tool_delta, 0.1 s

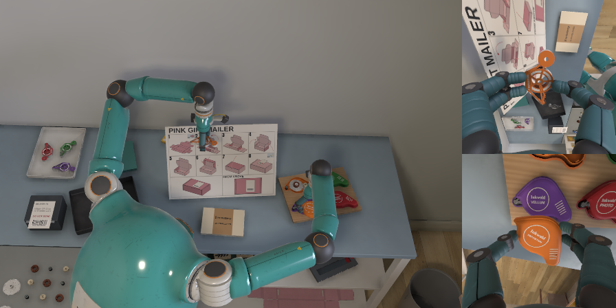R 348 1571 983, 2 100 0, 95 -2 31, 66, tips 0 -41 145, 12 39 147, -12 44 147. L -53 1336 1099, -1 100 0, -5 0 -100, 36, tips 0 27 130, 12 -26 131, -12 -26 131. Base. Camera 1652, 2 79 62, 100 -3 0

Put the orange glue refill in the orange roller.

R500500500500500500485t500512499i500490499m500491500 L549515524501501527485t500493497i500505499m500506498 B500500500
